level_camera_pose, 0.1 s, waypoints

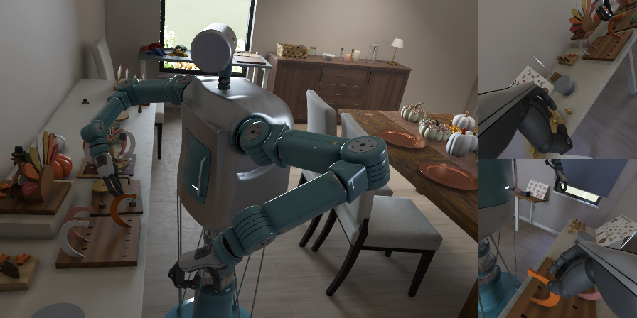R -342 726 1158, 39 92 7, 16 0 -99, 13, tips 15 33 125, 24 61 125, 6 61 125. L -27 625 620, 0 100 0, 100 0 -9, 20, tips 17 -22 106, 17 -71 108, 6 -44 74. Base. Camera 907, 5 43 90, 99 -11 0
R415681539539592507516500401013t500500500i500500500m500500500 L493656405500600500600500491020t500500500i500500500m500500500 B500500500

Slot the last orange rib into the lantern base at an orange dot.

R415684539539592506516500401012t499500499i500499500m500499500 L493656405500600501600500492020t501501501m500500498
